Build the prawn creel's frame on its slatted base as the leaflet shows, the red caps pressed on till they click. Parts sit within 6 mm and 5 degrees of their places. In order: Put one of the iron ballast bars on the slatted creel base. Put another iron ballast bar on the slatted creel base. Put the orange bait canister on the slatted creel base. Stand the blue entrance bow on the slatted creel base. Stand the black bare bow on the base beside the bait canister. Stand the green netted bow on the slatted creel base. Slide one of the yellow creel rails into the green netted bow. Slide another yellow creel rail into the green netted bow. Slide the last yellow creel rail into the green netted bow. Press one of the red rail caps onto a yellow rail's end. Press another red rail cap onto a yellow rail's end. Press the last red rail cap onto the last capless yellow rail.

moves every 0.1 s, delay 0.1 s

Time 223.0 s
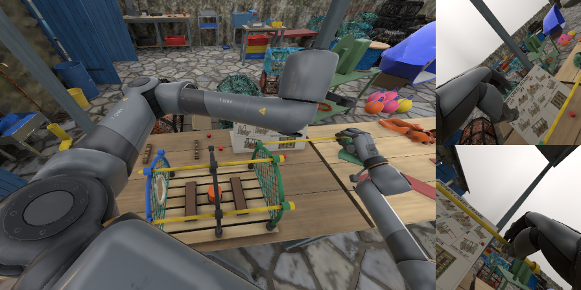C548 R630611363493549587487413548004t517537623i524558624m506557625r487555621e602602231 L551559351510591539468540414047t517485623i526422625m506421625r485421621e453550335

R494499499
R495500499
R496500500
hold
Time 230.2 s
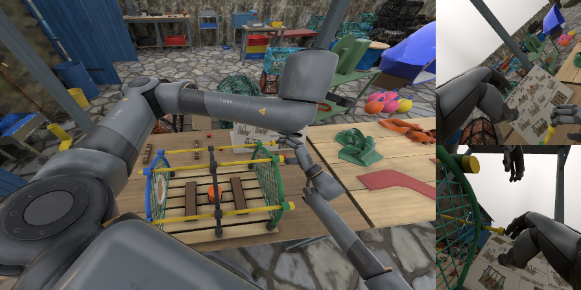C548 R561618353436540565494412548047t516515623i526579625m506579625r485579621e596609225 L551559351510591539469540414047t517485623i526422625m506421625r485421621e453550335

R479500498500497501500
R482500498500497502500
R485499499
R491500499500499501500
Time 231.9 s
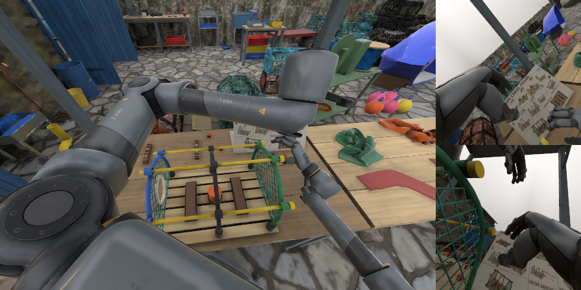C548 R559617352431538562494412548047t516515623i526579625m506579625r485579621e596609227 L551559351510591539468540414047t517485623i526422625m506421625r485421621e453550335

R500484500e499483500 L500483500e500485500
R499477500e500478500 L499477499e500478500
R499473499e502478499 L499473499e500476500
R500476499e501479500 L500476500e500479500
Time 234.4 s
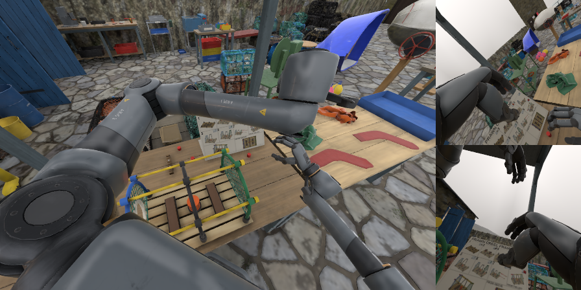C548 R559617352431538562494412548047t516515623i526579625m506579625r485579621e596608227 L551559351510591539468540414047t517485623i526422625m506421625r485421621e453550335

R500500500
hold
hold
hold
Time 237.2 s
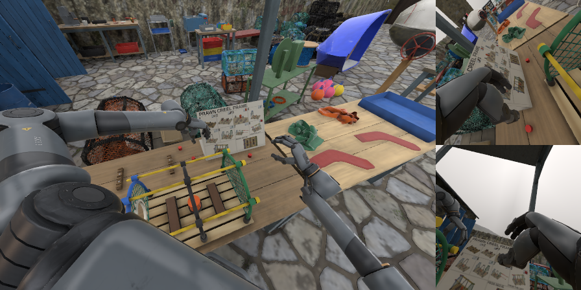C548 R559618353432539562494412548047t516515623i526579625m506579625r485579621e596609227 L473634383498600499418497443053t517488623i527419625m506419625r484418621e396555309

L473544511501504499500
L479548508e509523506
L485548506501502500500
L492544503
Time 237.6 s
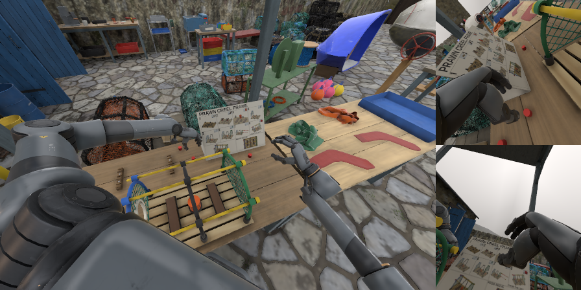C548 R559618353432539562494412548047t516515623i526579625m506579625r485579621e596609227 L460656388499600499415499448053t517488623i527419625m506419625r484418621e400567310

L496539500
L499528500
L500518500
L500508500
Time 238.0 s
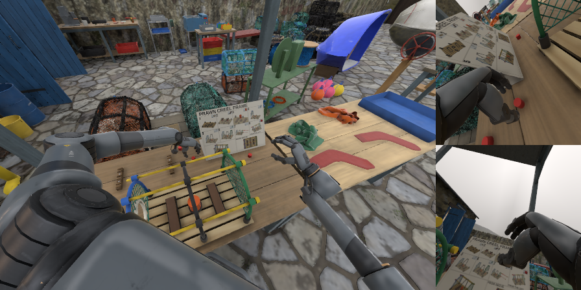C548 R559618353432539562494413548047t516515623i526579625m506579625r485579621e596609227 L459671388500600500414499448053t517488623i527419625m506419625r484418621e403575311

hold
R499499500 L499500500
hold
hold
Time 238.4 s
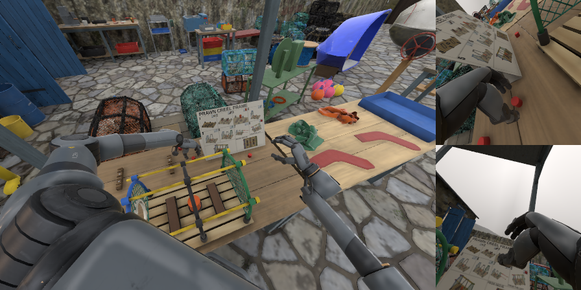C548 R558617353432539562494412548047t516515623i526579625m506579625r485579621e596609227 L458673388499600500414499448053t517488623i527419625m506419625r484418621e404576311

hold
hold
L501503500t500494500i500505500m500505500r500505500
R501500499 L502507500500501500500
L502512500i500505500m500505500r500505500
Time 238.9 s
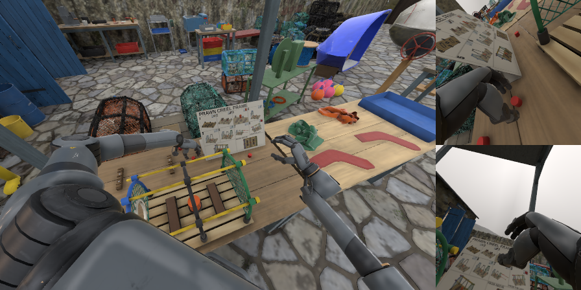C548 R558617353432539562494412548047t516515623i526579625m506579625r485579621e596608227 L459674388499600500414499449045t517484624i526423625m506422625r485422621e405577311

L502515500t500496500i500505500m500506500r500505500
L502513500t500496500i500505500m500506500r500505500
L502510500i500505500m500506500r500505500
Lt500496500i500505500m500506500r500505500
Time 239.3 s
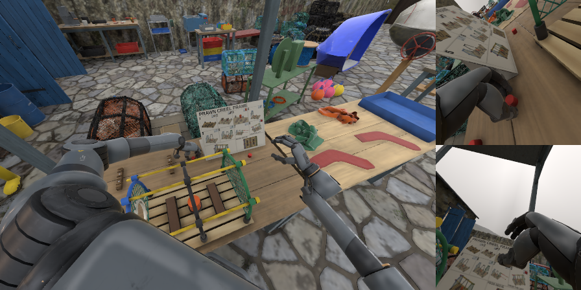C548 R559617352432539562494412548047t516515623i526579625m506579625r485579621e596608227 L460680388499600500414499449034t517480624i526428625m506429625r485428621e407582311

L500501499t500496500i500505500m500506500r500505500
Lt500496500i500505500m500506500r500505500
Lt500496500i500505500m500506500r500505500
Lt500496500i500505500m500506500r500505500
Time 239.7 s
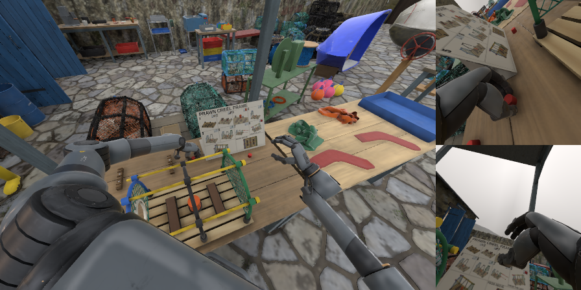C548 R559617352432539562494412548047t516515623i526579625m506579625r485579621e596608227 L460680388499600500414499449023t517475624i525435625m506437625r486434621e407582311

Lt500495500i500505500m500506500r500505500
Lt500495500i500505500m500506500r500505500
Lt500499500i500501500m500501500r501506500
Lt502481494i499510496m500505497r501507500
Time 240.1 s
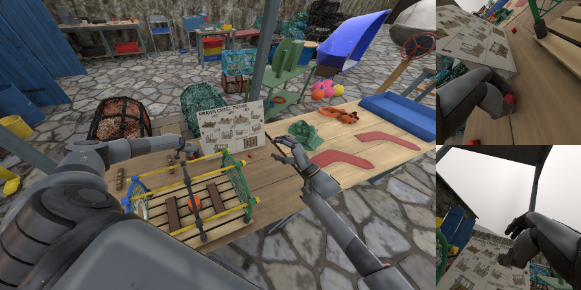C548 R559617352432539562494412548047t516515623i526579625m506579625r485579621e596608227 L460680388499600500414500449017t516473624i525438625m506441626r486440621e407582311

Lt505463484i498520491m500511494
Lt507452473i498528486m500515491
Lt507455474
Lt508456475i498529486m500518491r500501500
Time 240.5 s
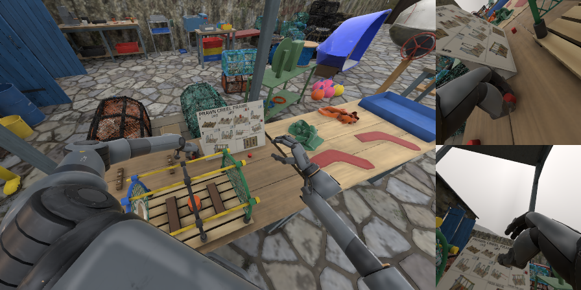C548 R559617352432539562494412548047t516515623i526579625m506579625r485579621e596608227 L460680388499600500414499449012t515468622i525439625m506440625r487445621e407582311

Lm500520490
R499501500 L500499500t509459478i498528486m500519490
R496503503500499500500 L500494500t509463481i498526488m500518491
R490507506499497500500 L500486500
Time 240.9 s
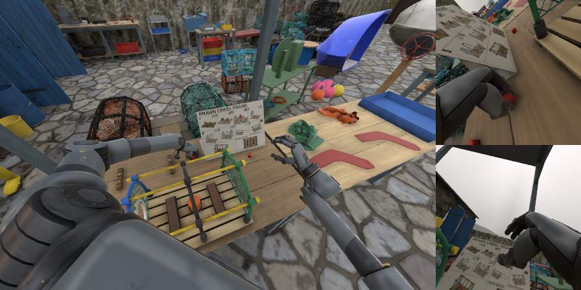C548 R558618353431539562494412548047t516515623i526579625m506579625r485579621e596609227 L460680388499600500414499449012t515467622i525438625m506440625r487446621e407582311

R481512510498494500500 L498475501500500498500t508465484i498525489m500517492
R472518513497492501500 L492469500500499497500t506469487i498523491m500515493e484479496
R466524517498491500500 L479473499500496492500t506466485i498524490m500515493e480483488
R464528518499491500500 L467480498501494486500t506462481i498527488m500516492e478493479
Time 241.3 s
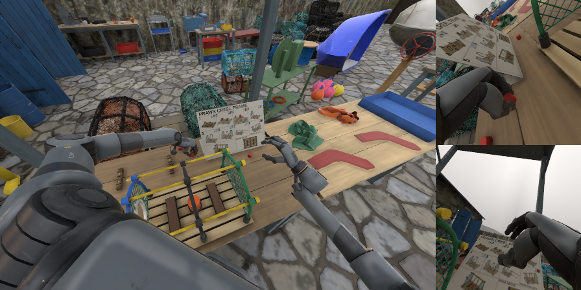C548 R548624357425540554490414550047t516515623i526579625m506579625r485579621e593608235 L457669388503600501415503448012t517469623i525438625m506441625r487446621e402575310

R463528518501491500500 L462485495501493483500t507458477i498529486m500517491
R463528517502492499500 L462487492501493483500t507456475i498530485m500518491
R468522512501494499500 L463488490501493483500m500518490
R474516506501497499500 L466488488500493482500
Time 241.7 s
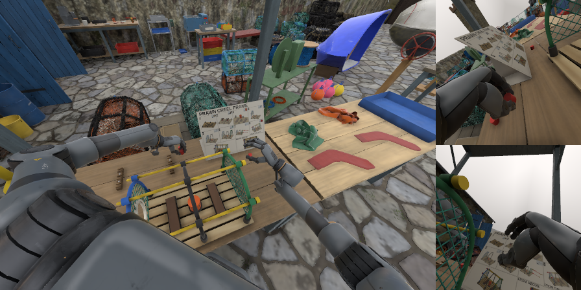C548 R532636364419539544483413546047t516515623i526579625m506579625r485579621e581607252 L443662386527596504424524440012t517468622i525438625m506441625r487446621e393574300

R479509500501499499500 L467488484500493482500e490521467
R483503495 L467489481501494482500e493526464
R485500493 L466490478501494482500e496526464
R486500494 L467490478500493482500e500525465
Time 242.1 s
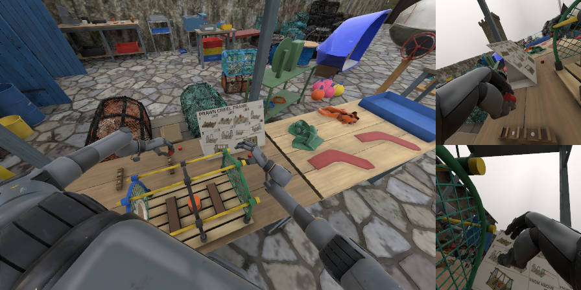C548 R523640364418539543482413545047t516515623i526579625m506579625r485579621e573608257 L429656379551586510439543434012t516468622i525438625m506441625r487446621e388582286

R488500495 L468490476500493483500e502524467
R489500496 L469491473500494482500e506524468
R494500498 L470491471500494482500e508524471
L472491469500494482500e510522472
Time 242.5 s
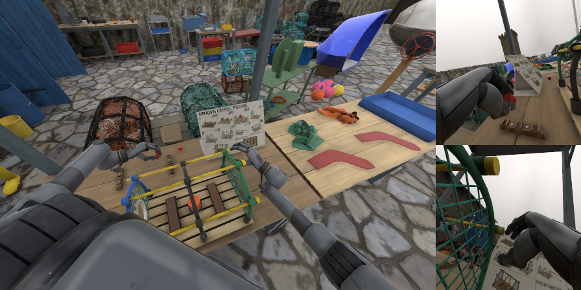C548 R518640362419539543482413545047t516515623i526579625m506579625r485579621e573610253 L414649367572567517462559429012t516468622i525438625m506441625r487446621e390594268

L473491467500495482500e514523474
L474492465499495481500e515521475
L476492463499495481500e515518476
L478491462500495482500e516517477
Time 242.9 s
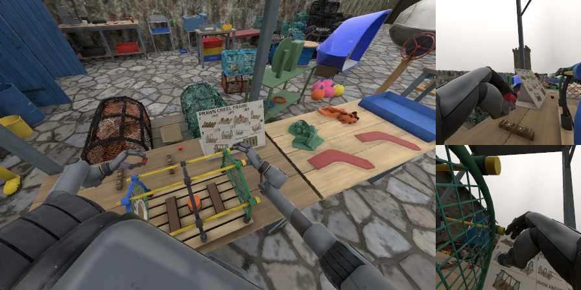C548 R518640362419539543482413545047t516515623i526579625m506579625r485579621e573610253 L403644353586546524485567427012t516468622i525438625m506441625r487446621e395602257

L479490460500495482500e516515477
L479490457500496481500e517514477
L481490455500496481500e516511476
L484490454500496482500e518510475
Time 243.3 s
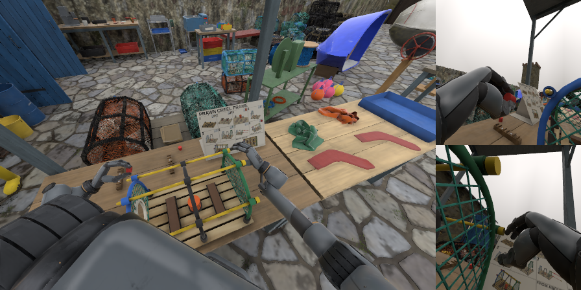C548 R518640362419539543482413545047t516515623i526579625m506579625r485579621e573610254 L395639337592525530505568427012t516468622i525438625m506441625r487446621e401607249

L487489454500496482500t508457476i497531484m500519489e518508474
L493490458501497484500e519507475
L506493476501498490500e521509482
R501500500 L517497496500500495500e520509490
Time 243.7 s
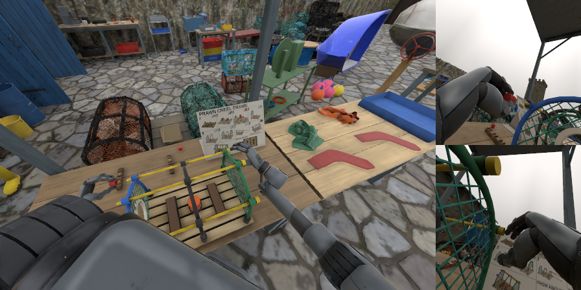C548 R518640362419539543482413545047t516515623i526579625m506579625r485579621e573610254 L391634319594502535526565428012t516468623i525438625m506441625r487446621e409611237

L520499505e513506494
L516501506
L508501503
L502500501
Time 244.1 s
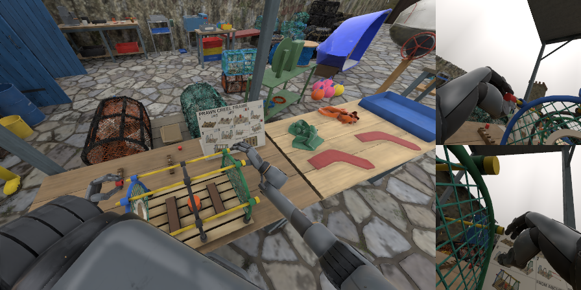C548 R518640362419539543482413545047t516515623i526579625m506579625r485579621e573610253 L398634320594500535527564428012t516468623i525438625m506441625r487446621e415613233

hold
hold
R500500500
hold
hold
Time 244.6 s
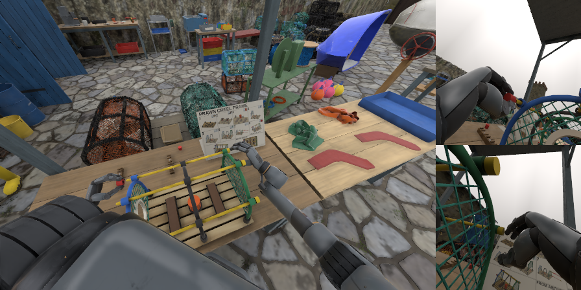C548 R518640362419539543482413545047t516515623i526579625m506579625r485579621e573610253 L398634320594500535527564428012t516468623i525438625m506441625r487446621e415613233

L502498499501499499500
L504497499501498498500
L507498500501498498500
R501500500 L509498502501498498500
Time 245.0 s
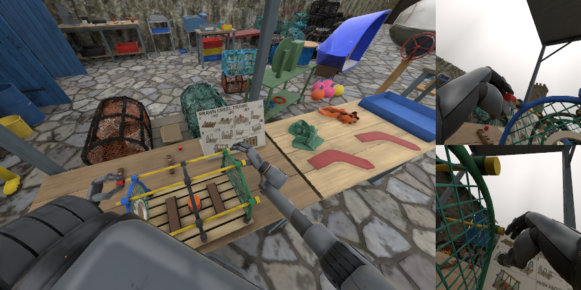C548 R518640362419539543482413545047t516515623i526579625m506579625r485579621e573610253 L399633320593498536529564429012t516468623i525438625m506441625r487446621e417614232

L510499503500499499500
R501500500 L511500504
R501500500 L510500504
L509500503
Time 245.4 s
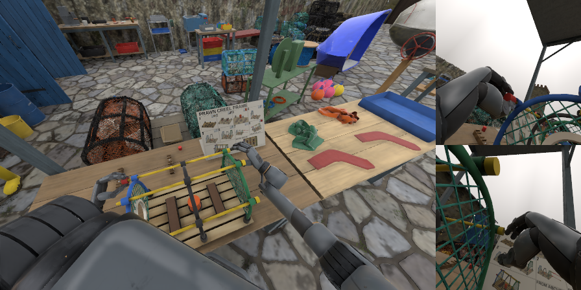C548 R518640362419539543482413545047t516515623i526579625m506579625r485579621e573610253 L404633322593496537531564430012t516468623i525438625m506441625r487446621e420615231

R497500499 L507500502
R494500498 L507499502
R491500496500499500500 L508500503
R488500495 L510500504
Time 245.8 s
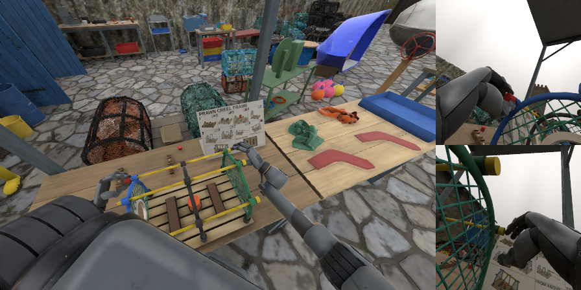C548 R518640362419539544483413546047t516515623i526578624m506579625r485579621e573611253 L406633322592496538531564430012t516468623i525439625m506441625r487446621e422615230

R485500495 L513500505
R483500494 L514500505t508456474i498529486m500517492
L514500505
Ri500500501
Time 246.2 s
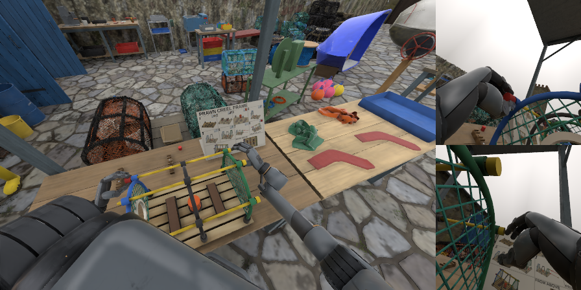C548 R518640362419538545485413547047t516515623i526579624m506579625r485579621e573611252 L406633323592497539532564430011t516468622i525438625m506441625r487446621e422615230

R482499495
R483499495 L512500505
R487500497 L509500503
R491500498 L505499502
R497500501 L502499501
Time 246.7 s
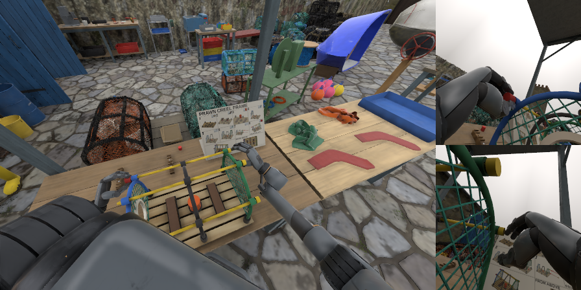C548 R518640362419538544485413547047t516515623i526578625m506579625r485579621e573611252 L406633323592496538532564430011t516467622i525438625m506440625r487446621e422615230

R503500502 L500500500
R503500502 L499500500
R502500501
L499499499
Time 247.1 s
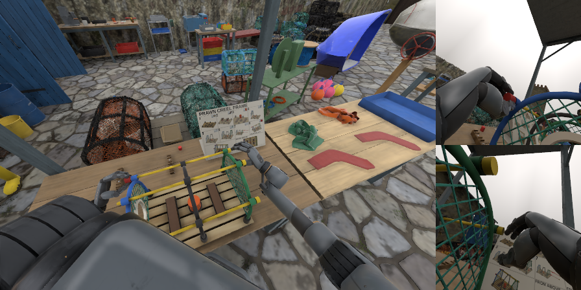C548 R519640363418539543482413546047t516515623i526578625m506579625r485579621e573610254 L406633322593496538531564430012t516467622i525438625m506440625r487446621e422615230

Lt507462480i498526488m500516492
hold
Lt506462480
R503499501 Lt503479493i499514496m500508497
R508498503 Lt501500500i500501500m500501500
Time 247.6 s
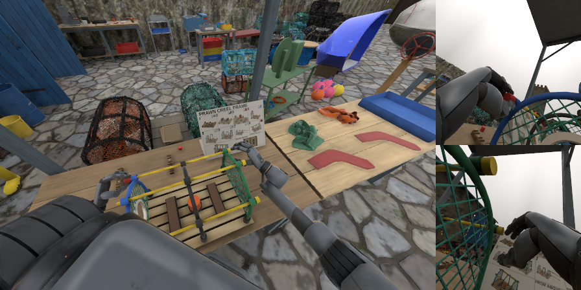C548 R519640363418539542482413545047t516515623i526578625m506579625r485579621e573610254 L406633322593496538531564430012t516467622i525438625m506440625r487446621e422615230

R516497505 Lt500501500i500499500m500499500r500499500
R524496507 Li500499500m500498500r500498500
R526492497501500500500 L500500500t500500499i500498499m500497500r500497500
R523485478 Lt500501499i500498499m500497499r500496500
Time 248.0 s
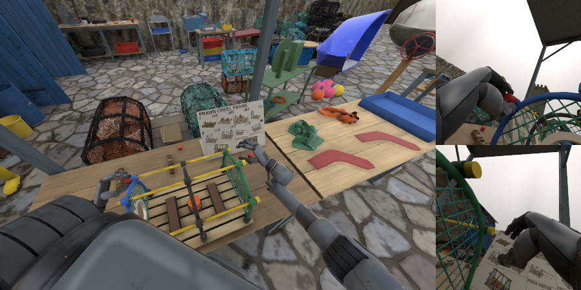C548 R528637364418539543481413545047t516515623i526578625m506579625r485579621e577607255 L406633322593496537531564430018t516471623i525435625m506437626r487444621e422615230

R519480462501500500500 L497500498t500507500i501492499m500491499r499488500
R516478455502499500500 L491499495t501513501i501487500m500487500r498483500
R513478456 L483499492t501516501i501485500m500484500r498481500
R510480460499500500500 L474499491r499487500
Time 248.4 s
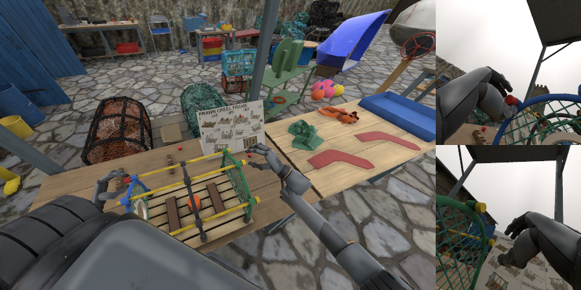C548 R536628347419539543481412544047t516515623i526578625m506579625r485579621e592609235 L401632321593496537531564430043t517483623i526423625m506424625r485427621e419615232

R506484469 L473488496497500503500t500506500i500496500r499491500
R504489479 L479470507494499508500e490491493
R502494489500499501500 L486457517492499512500e490489489
R502498496 L492452523491499513500
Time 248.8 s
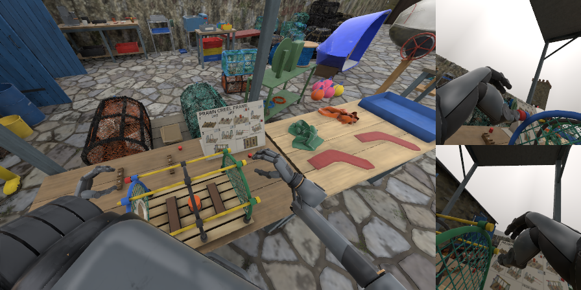C548 R538624337419540543481413545047t516515623i526578625m506579625r485579621e597608224 L393624322592506538526562426053t517489623i527419625m506418625r484419621e416612231

L496453528490498515500t500499500
L499458530491498516500
L502463531491499516500
R500500500 L506467533491499516500e470475504
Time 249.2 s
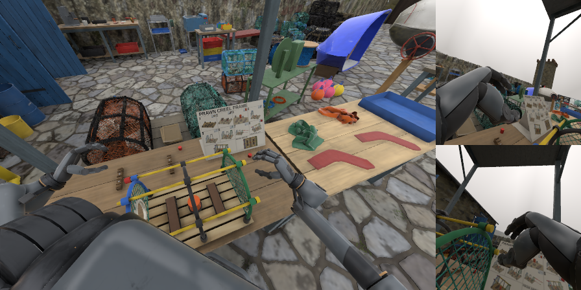C548 R538623336418539542481413545047t516515623i526578625m506579625r485579621e598608223 L391604335586536536512554417053t517488623i527419625m506418625r484418621e403602228

L509472534492499516500e470473508
L511477534493500516500e471472513
L512483535493500516500
L515488536493500517500
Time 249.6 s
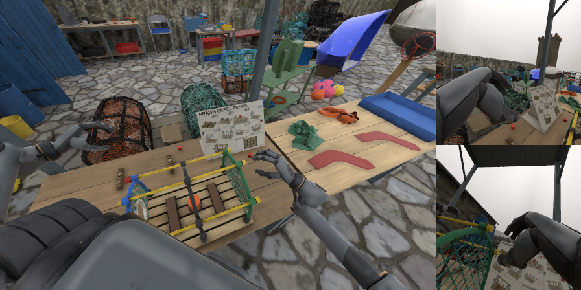C548 R538623336418539542481413545047t516515623i526578625m506579625r485579621e597608224 L395595348576557531501547412053t517488623i527419625m506418625r484418621e393593231

L517493537493500517500
L519497538493500517500e476466529
L522503539493501517500e479464533
L524510539494501517500e484465538
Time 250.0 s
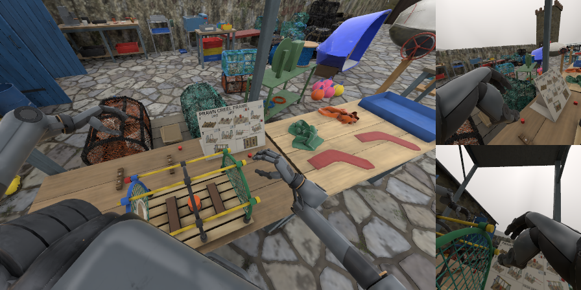C548 R538623336418539542481413545047t516515623i526578625m506579625r485579621e598608223 L402593365559577522489535407053t517488623i527419625m506418625r484418621e382579242

L525516539494501518500e488464541
R500500500 L526522539494502517500e493465545
L526528538495502516500
L526532535496502515500
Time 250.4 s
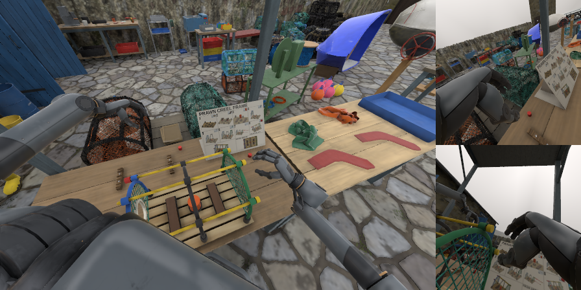C548 R538623336418539542481413545047t516515623i526578625m506579625r485579621e598608223 L413601382538591513479522405053t517488623i527419625m506418625r484418621e377564261

L523533530497502513500
R500500500 L519531524498501511500
L515529521498500509500e513487536
Re499500500 L513530520498501508500e512511530
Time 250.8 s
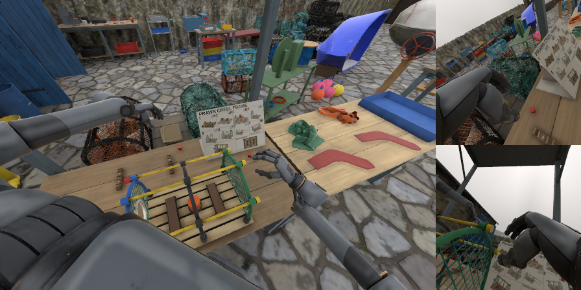C548 R538623336418539542481413545047t516515623i526578625m506579625r485579621e598608223 L423616395520598506473512404053t517488623i527419625m506418625r484418621e381550285

L514533520499501508500e512539524
L516539520499501508500e515548522
L518545519498502508500
L519548518498502507500
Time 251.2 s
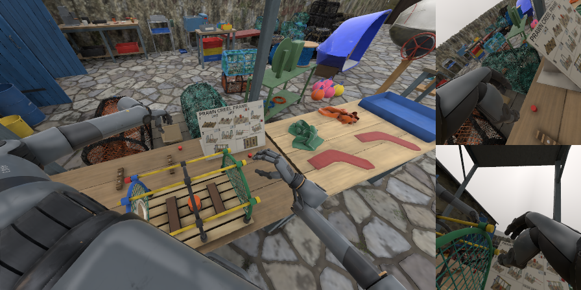C548 R538623336418540542481413545047t516515623i526578625m506579625r485579621e598608223 L428630402510599504470507405053t517488623i527419625m506418625r484418621e386563293

L518550516499501506500
L514552512500501505500
L510553508500501504500
L506551505500501503500
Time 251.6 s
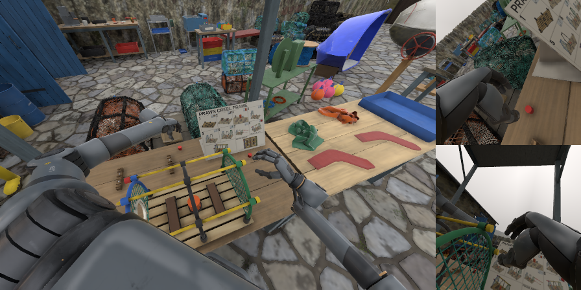C548 R538623336418539542481413545047t516515623i526578625m506579625r485579621e597608223 L434652409501600502468502405053t517488623i527419625m506418625r484418621e397580301

L503545502
L501537500
L500526499
L500515500
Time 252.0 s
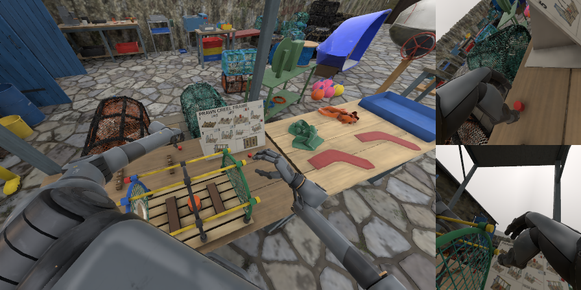C548 R538623336418539542481413545047t516515623i526578625m506579625r485579621e597608223 L435670410500600502467501406053t517488623i527419625m506418625r484418621e406590304

L499507500
hold
L500500499
hold
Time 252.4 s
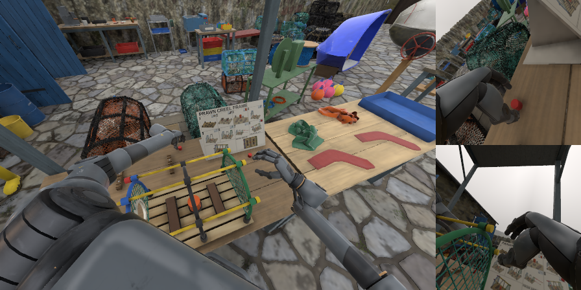C548 R538623336418539542481413545047t516515623i526578625m506579625r485579621e597608223 L435673410499600502467502406053t517488623i527419625m506418625r484418621e408592305

hold
hold
L500500500
L501500500
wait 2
L500503500499500500500t500495500i500504500m500505500r500504500
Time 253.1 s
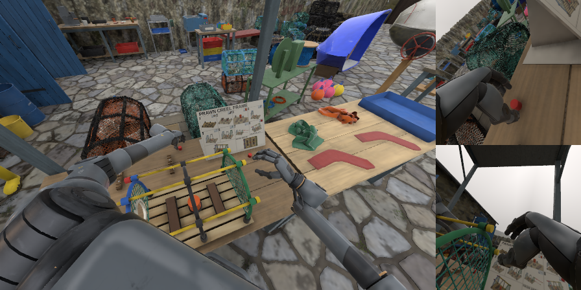C548 R538623336418539542481413545047t516515623i526578625m506579625r485579621e597608223 L436673410499600502467502406053t517488623i527419625m506418625r484418621e408592305

L499508500i500505500r500505500
L498513500499500500500t500495500i500505500m500505500r500505500
L498516501t500496500i500505500m500505500r500505500
L499513501499500500500t500497500i500505500m500505500r500505500
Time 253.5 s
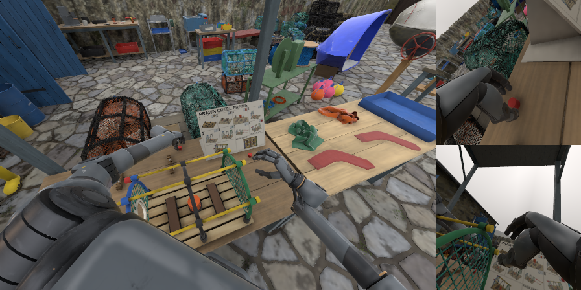C548 R538623336418539542481413545047t516515623i526578625m506579625r485579621e597608223 L435677410499600500467500406042t517483623i526424625m506424625r485423621e412594307

L499510500t500497500i500505500m500505500r500506500
Lt500497500i500505500m500505500r501506500
L500501499t500496500i500505500m500505500r501506500
L500500499i500505500m500505500r501506500
